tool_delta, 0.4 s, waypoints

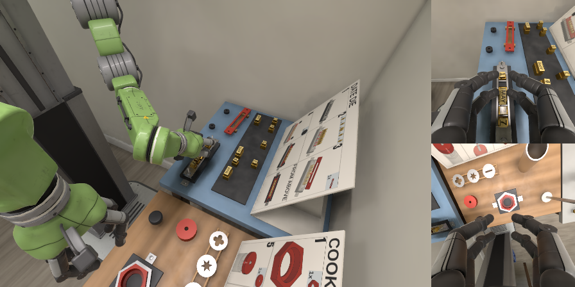R -188 374 117, 5 100 1, -64 4 -76, 30, tips 18 -23 147, 18 22 146, -18 22 146, -18 -23 147. L -35 483 466, 37 66 66, 87 0 -49, 15, tips 18 16 146, 18 -15 146, -18 -14 146, -18 15 146. Base. Camera 566, 1 72 69, 100 -2 0

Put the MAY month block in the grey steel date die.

R500500500500500500501i500501500m500501500r500500500 L494499502502500498511t500505500i500494500m500495500r500505500 B500500500
